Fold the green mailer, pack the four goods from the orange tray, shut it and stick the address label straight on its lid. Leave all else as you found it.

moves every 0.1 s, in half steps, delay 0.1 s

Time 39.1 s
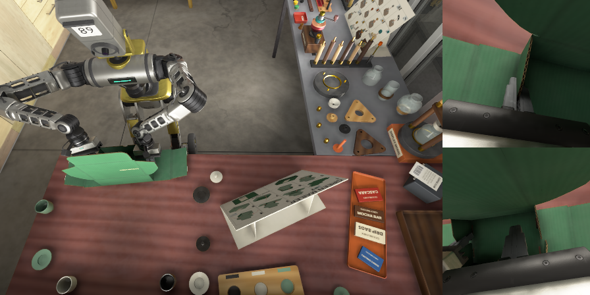C563 R365728346524587456403518482000e283665387 L413750351504589454400500492002e470661382

R516558500499504506500
R500556500499506511500e530514473
R489552499499508514500e528508477
R479542496498510520500
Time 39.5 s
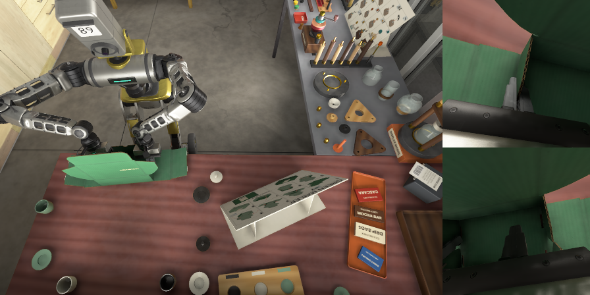C563 R366740346516588455401510486000e290669380 L413750351504589454400500492002e470660382

R471534496498512523500
R466524497499510521500
R468514495498508517500
R479506496
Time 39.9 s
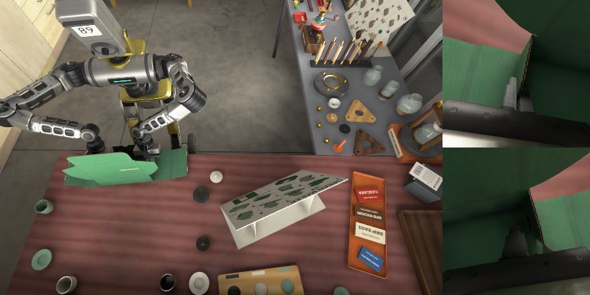C563 R359746346499588453400495494000e294669378 L413750351504589454400500492002e470660382

R493502498500502503500
hold
hold
hold
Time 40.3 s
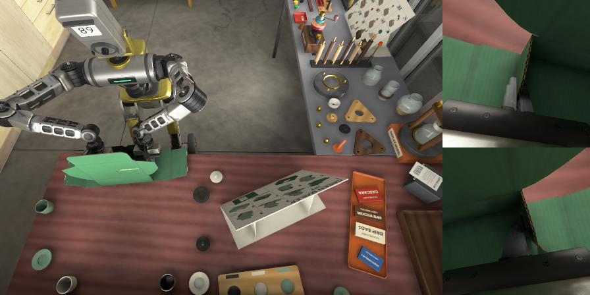C563 R358746346497588453400494495000e294669378 L413750351504589454400500492002e470660382

R487504497501502504500
R477506498501504507500
R477504498
R485504497
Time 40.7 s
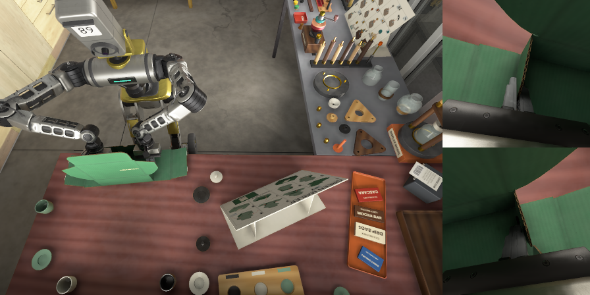C563 R355747345494588453400491497000e293669378 L413750351504589454400500492002e470660382

R493508498
R500512500
R503518500
R502526499
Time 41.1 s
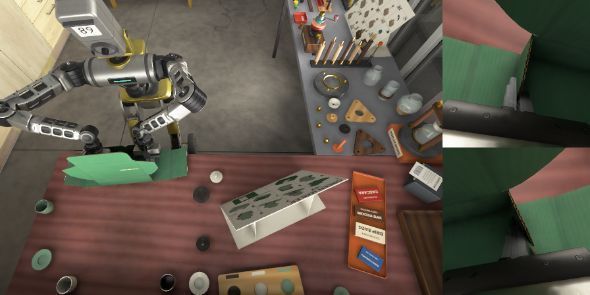C563 R354749345494588453400491497000e293670378 L413750351504589454400500492002e470660382

R502530499
R502530499
R500532500
hold
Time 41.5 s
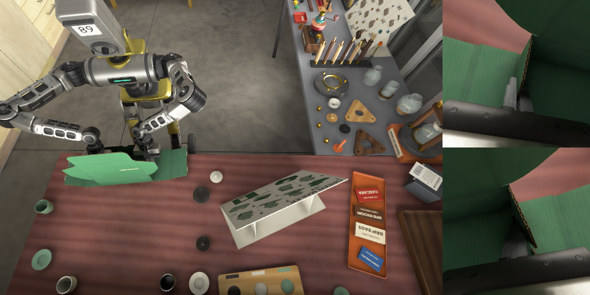C563 R354751345493587452401490496000e293672377 L413750351504589454400500492002e470661382

hold
R500536500
R500538500
R500540500
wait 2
R503506500
R507480499
R508474501
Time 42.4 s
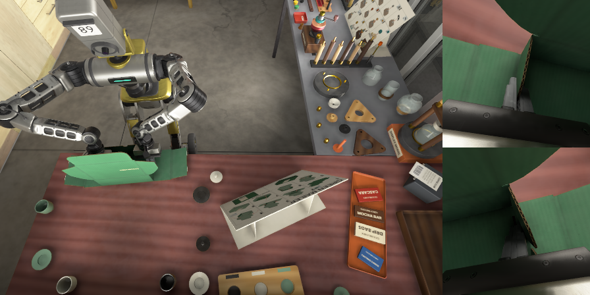C563 R355750345493588454401490496000e293671377 L413750351504589454400500492002e470661382

R503484500
hold
R500500497
hold
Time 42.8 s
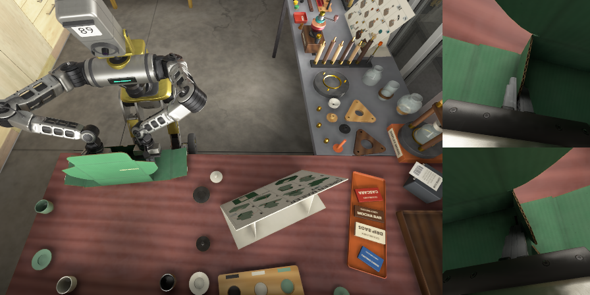C563 R355747345494588453400491496000e293670378 L413750351504589454400500492002e470661382

R499500498
R496500498
R492500496
R490502498
R494506499
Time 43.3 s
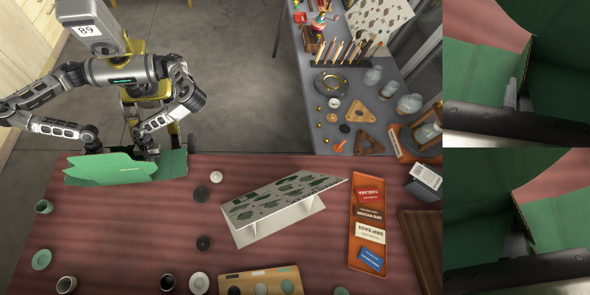C563 R354747345494588453400491497000e292670379 L413750351504589454400500492002e470660382

R500512500
R502520499e506504495
R502526499e509508492
R502530499e506514492
